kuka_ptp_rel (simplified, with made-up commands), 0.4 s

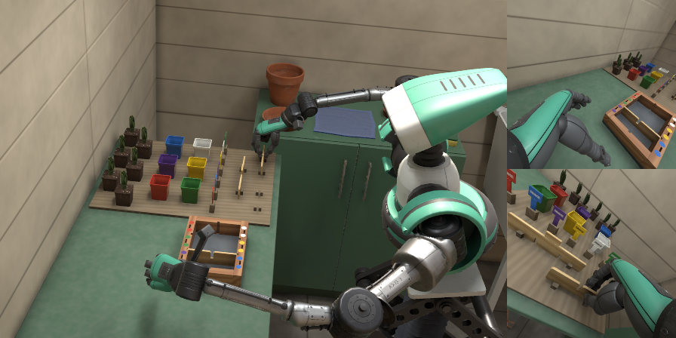R joints 84 105 -79 121 72 -44 29, 463 -438 908, 9 0 -100, 99 -6 9, 1, tips 15 37 124, 23 52 125, 6 53 125, -10 40 65, -21 40 58. L joints 79 48 -50 60 113 -74 -4, 635 253 983, -25 -65 -72, -93 37 0, 96, tips 15 12 123, 21 -106 124, 4 -106 125, -13 -107 122, -28 -104 102. Torso joints 198. Base. Camera 495 1381 1964, 0 -85 -52, -100 -4 7

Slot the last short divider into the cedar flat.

R: PTP_REL {A1 1.76, A2 -5.67, A3 6.03, A4 0.41, A5 8.21, A6 -5.72, A7 -8.17}
R: GRIP(0.0)
R: SET_middle({middle_x 0.9, middle_y -0.8, middle_z 0.1})
R: SET_ring({ring_x 0.1, ring_y -0.1, ring_z -2.6})
R: SET_little({little_x 0.7, little_y 1.0, little_z -1.7})
L: PTP_REL {A1 0.06, A2 -0.11, A3 -0.04, A4 -0.15, A5 -0.04, A6 -0.02, A7 -0.03}
